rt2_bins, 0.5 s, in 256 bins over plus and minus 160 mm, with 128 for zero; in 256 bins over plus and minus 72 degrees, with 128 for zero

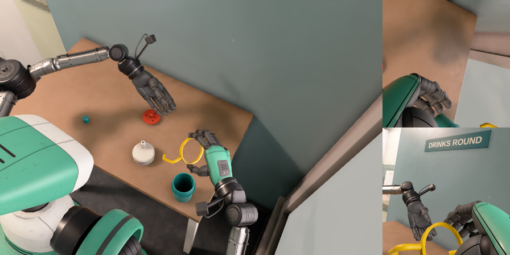R 408 -250 1064, 22 75 -63, 71 31 63, 71, tips 15 6 125, 22 91 125, 4 92 125, -12 87 122, -27 87 110. L 531 -101 1024, -48 -87 -2, -42 21 88, 37, tips 15 -20 124, 21 -72 125, 4 -73 125, -12 -72 122, -28 -74 109. Base. Camera 39 -400 1856, 47 20 -86, 48 -88 5

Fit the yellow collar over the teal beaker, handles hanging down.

0 102 125 111 98 131 145 107 129 128 128 128 128 128 128 128 128 128 128 128 128 128 128 137 157 118 156 108 120 174 128 128 128 128 129 128 128 127 128 128 132 128 128 131 128 128 128 128
